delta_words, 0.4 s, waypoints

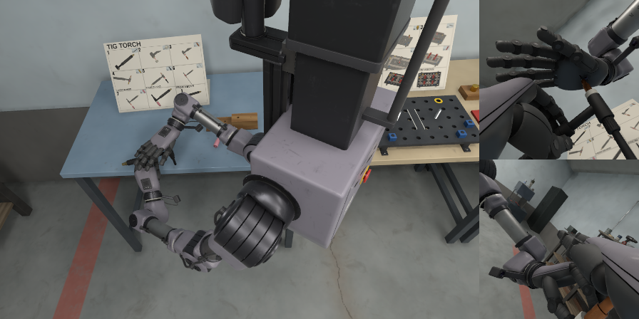R -339 867 696, -27 89 -37, -49 -46 -74, 29, tips 56 104 75, 30 143 97, 5 153 102, -20 145 98, -44 122 85. L -385 876 741, -9 7 99, 14 99 -6, 14, tips 16 -31 124, 22 -60 125, 5 -60 125, -12 -59 122, -30 -55 109. Base. Camera 1803, -6 78 63, 100 7 0

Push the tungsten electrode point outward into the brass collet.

R right 2 down 12 near 2 tipnear 1t500500500i500500500r500500500l500500500 L right 0 tipaway 0 close 14t504462481i498522490m500512494r499503499l500500500 B500500500
